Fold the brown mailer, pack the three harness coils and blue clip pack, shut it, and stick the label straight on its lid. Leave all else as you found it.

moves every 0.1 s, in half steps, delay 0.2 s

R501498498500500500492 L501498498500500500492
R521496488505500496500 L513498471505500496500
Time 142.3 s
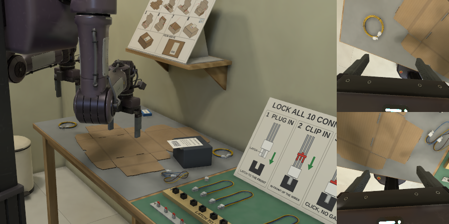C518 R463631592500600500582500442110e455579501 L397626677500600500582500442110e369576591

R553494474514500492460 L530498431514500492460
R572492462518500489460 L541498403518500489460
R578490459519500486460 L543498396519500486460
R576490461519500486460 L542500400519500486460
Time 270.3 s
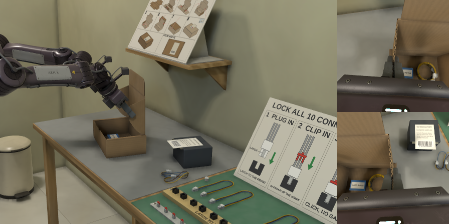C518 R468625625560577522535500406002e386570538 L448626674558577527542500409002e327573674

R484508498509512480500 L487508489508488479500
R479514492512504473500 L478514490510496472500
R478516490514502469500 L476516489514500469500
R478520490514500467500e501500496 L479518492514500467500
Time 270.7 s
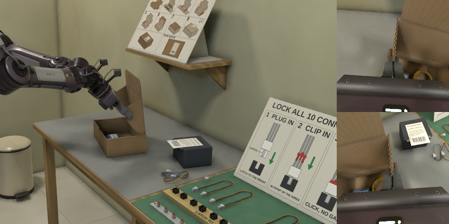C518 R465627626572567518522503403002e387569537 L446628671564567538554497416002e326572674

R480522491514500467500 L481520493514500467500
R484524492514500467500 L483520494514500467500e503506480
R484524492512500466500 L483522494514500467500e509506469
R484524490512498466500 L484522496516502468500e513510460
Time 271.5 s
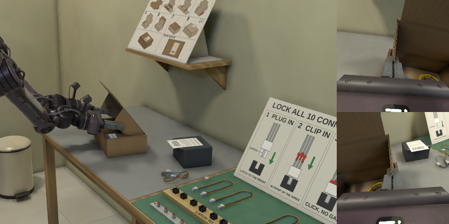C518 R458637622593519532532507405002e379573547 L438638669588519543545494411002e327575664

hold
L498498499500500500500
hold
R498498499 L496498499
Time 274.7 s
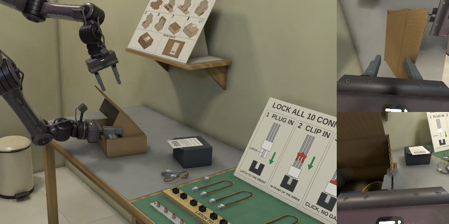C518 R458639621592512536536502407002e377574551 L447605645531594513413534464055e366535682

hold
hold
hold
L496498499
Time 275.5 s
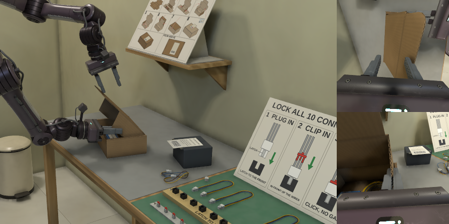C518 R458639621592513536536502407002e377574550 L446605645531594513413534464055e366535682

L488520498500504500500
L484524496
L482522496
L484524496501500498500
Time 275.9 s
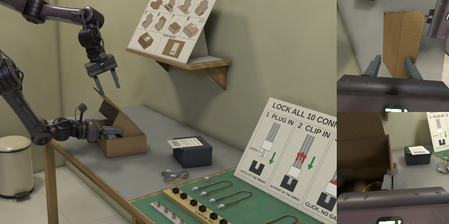C518 R458639621592512536536502407002e377574551 L445608644532594513413534465054e365537682

L484528496501500496500
L485532499501500496500
L489532500503500497500
L490536498502500501500
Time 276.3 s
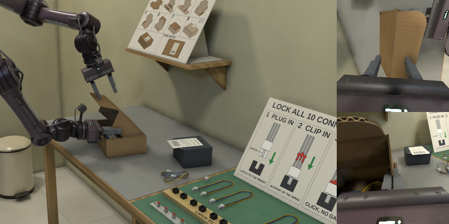C518 R458639621592512536536502407002e377574551 L442613643533593513413536465054e363539683

L488538498498500506500
L494536500497502509500
L501532503497502508500
L505528504499500502500
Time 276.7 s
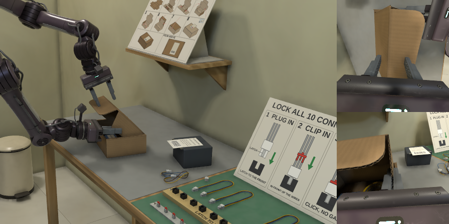C518 R458639621592511537537502407002e377574551 L442620643531594512412533465054e362541682

L506524506503500499500
L512524509501500504500
L516524508495500513500
R499498497 L520522509493500519500
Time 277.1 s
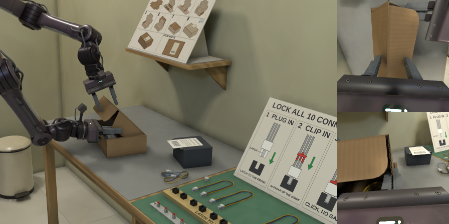C518 R458639621592512536536502407002e377574551 L444625644528595512411531465055e364542679

L518518509493500519500
L509508503494500511500
L499504502
L497502501500500500500
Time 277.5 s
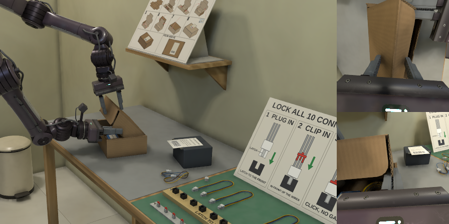C518 R458639621593513535536502407002e377574551 L448629646516599506408517464056e370539669

R493496502503498499510 L497502501500500500490
L497502501500500500490
L497502501501498498490
hold
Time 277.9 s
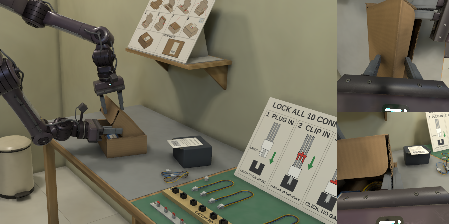C518 R458639621593513535535502407002e377574551 L448629646516599506408517465055e370538668

L494500500499500502494
L494500500
hold
R498498499
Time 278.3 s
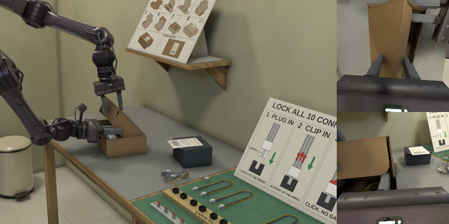C518 R458639621592512536536503407012e377574550 L448629646516598507408518464045e370539668

R491498497
R457492482
R426488469
R435486457
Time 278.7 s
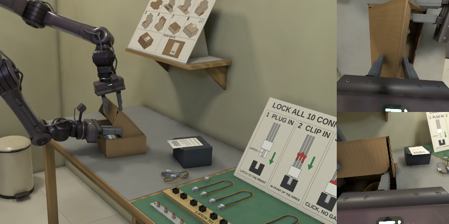C518 R454638620592512536536503407012e376575547 L448629646516598507408518464043e370539668

R460484451 L494502500501500498500
R475484451e510490450 L492510499503500491497
R479486454 L486518497506500483496
R487490472 L484522496508500479500
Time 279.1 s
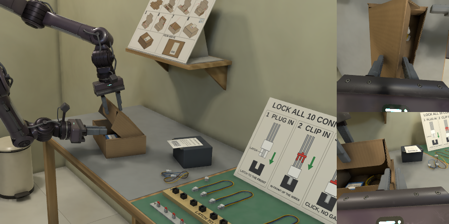C518 R444635609592512536536503407012e376574533 L448629646520598508409521464043e368540671

L486524497508500477505
L484526496508502477500
L487526495508502477507
L489524496508500479500
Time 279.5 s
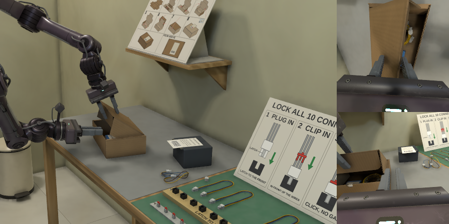C518 R442634606592512536536503407012e376573529 L445634645536592514414539466040e362545679

R498498499 L489524496508500479510
L489526496508500477505
L490524498507500481513
L494514500499500502500
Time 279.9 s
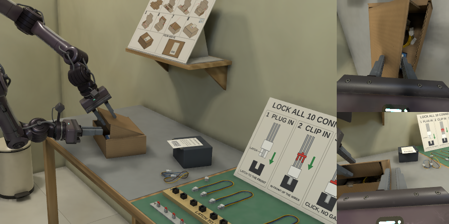C518 R442634606592512536536503407012e376573529 L444639644552583520423556470039e358547682

L494504500491500524522
L491502497488500532500e517498476
L481504493488500532523
L477506492487500529500
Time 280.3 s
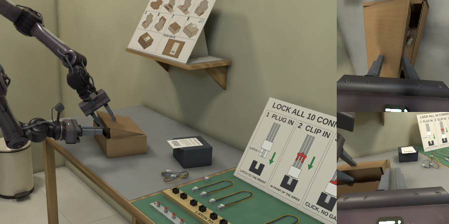C518 R442634606592512536536503407012e376573529 L442641644542589517417546468056e359548680

L476508491489500526500
L476514491491500524500
L481516493492500523500
L487518495493500519500
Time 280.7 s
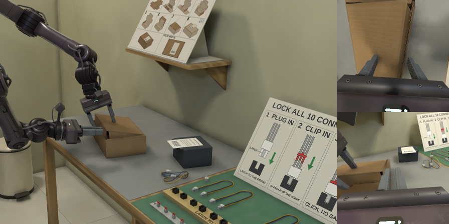C518 R442634606592512536536503407012e376573529 L438643642524597509410525465069e362548674

L490518498495500515500
L492514499
L494502500
L490466498
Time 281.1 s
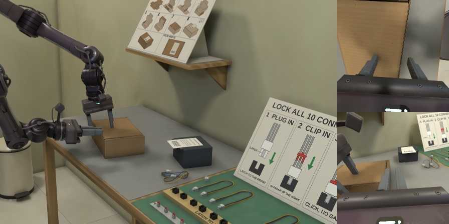C518 R442634605592512536536503407012e376573529 L437647641513599505408514464069e365548668

L490432498
L496446501
L497480501
hold
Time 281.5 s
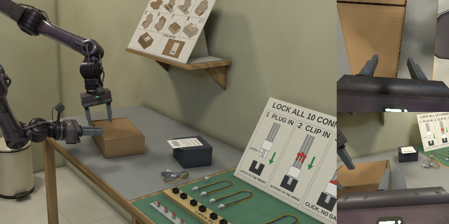C518 R442634606592512536536503407012e376573529 L435638641513599505408514464068e364546673

hold
hold
hold
L496498501
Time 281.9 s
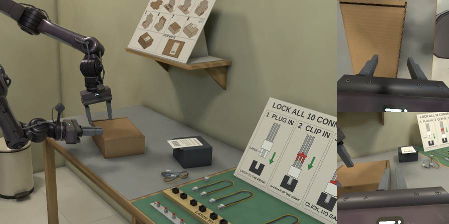C518 R442634606592512536536503407012e376573529 L436638641513599505408514464068e364546673

R497498503
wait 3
L497498501
Re505504498 Le504500499
R498496499e510510491 L497496501e506508502
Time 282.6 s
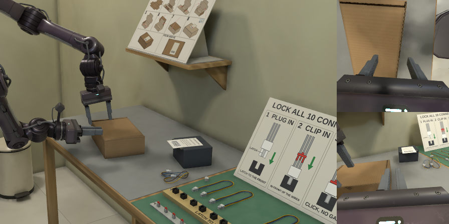C518 R442634606592512536536503407012e376574529 L435638641513599505408514464068e364546673

Re512516485 Le505516504
Re512520483 Le504520506
Re513524481 Le504524506
Re513526481 Le506526506
